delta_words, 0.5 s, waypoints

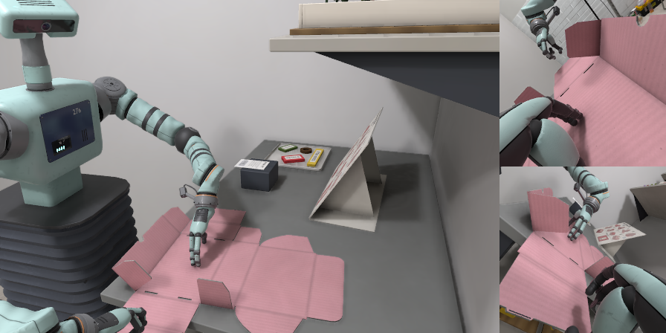R -238 542 471, 15 97 20, 59 -25 77, 29, tips 13 11 91, 13 67 91, 5 37 63. L -150 565 780, 0 100 -3, 13 3 99, 81, tips 14 7 102, 18 -89 104, 3 -90 105. Base. Camera 578, -1 39 92, 100 3 0

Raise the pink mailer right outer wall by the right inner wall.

R right 2 down 1 tipaway 0 close 1t500500500i500500500m500500499 L down 12 away 2 tipaway 2 close 12t503499500m499506501 B500500500
